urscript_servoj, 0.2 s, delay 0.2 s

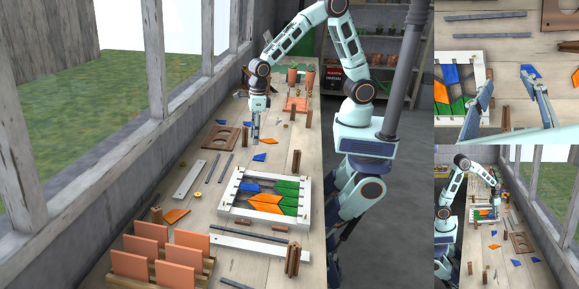R joints -14 22 14 113 -7 45 17, 425 197 141, 0 1 -100, 26 -97 -1, 65. Torso joints 384. Base. Camera 257 1455 708, 23 -87 -43, -97 -26 1
servoj([-0.2482, 0.3892, 0.2485, 1.9652, -0.1217, 0.7936, 0.3054])
rq_move(135)
set_torso([0.384])
set_base([0.000, 0.000, 0.0000])

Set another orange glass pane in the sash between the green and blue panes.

servoj([-0.0086, 0.3009, 0.2202, 2.1021, -0.0944, 0.7474, -0.0513])
